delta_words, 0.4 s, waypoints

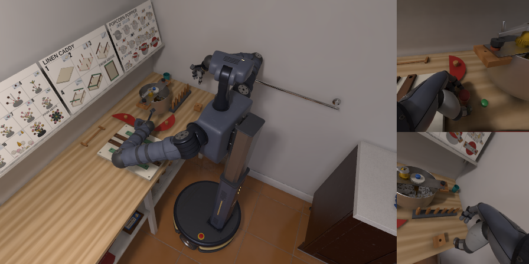R 59 967 1307, 0 100 -1, -43 0 90, 45, tips 15 17 124, 24 77 125, 6 77 125, -10 40 66, -21 39 59. L -278 1213 1118, 19 82 54, 94 1 -34, 25, tips 15 -19 124, 15 -74 125, 6 -43 74, -10 -40 66, -21 -40 59. Base. Camera 2090, 5 75 66, 100 -7 0

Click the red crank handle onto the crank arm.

R open 1t500500500i500500500m500500500r500500500l500500500 L right 12 up 31 away 24 tipaway 11 cw 1 tipright 7 close 1t500500500i500500500m500500500r500500500l500500500 B500500500
